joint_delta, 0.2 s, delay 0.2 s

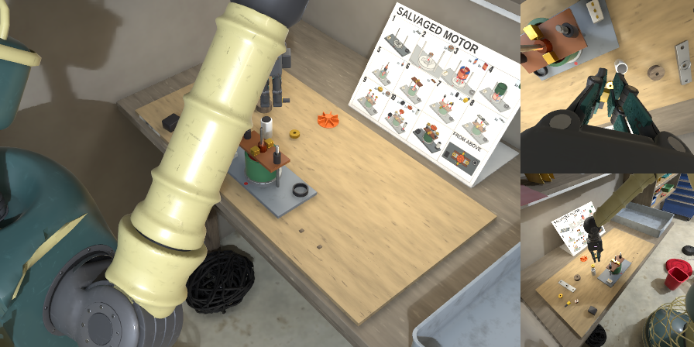R joints 140 5 28 96 -28 -52 -86, 762 -29 164, 1 -1 -100, 84 54 1, 13. Torso joints 592. Base. Camera -227 -681 1068, 59 41 -70, 55 -84 -3

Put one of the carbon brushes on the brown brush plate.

R584576555652439495357487 B500500500
